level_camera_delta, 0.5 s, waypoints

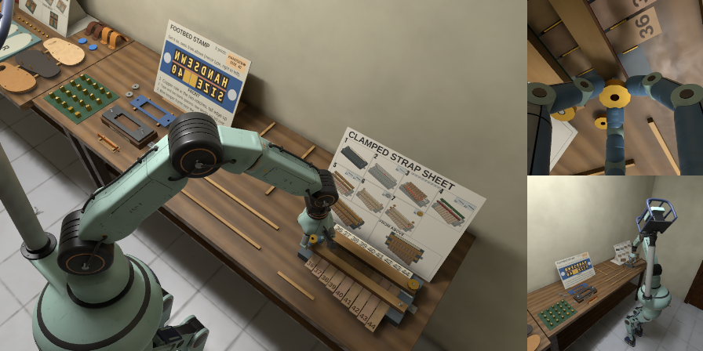R 146 1056 585, 1 100 0, -99 1 13, 24, tips 0 -20 145, 16 10 144, -18 10 145. Base. Camera 1954, 0 79 61, 100 0 0

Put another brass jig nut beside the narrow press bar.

R500502498500500500485t500510496i489492495m514493494
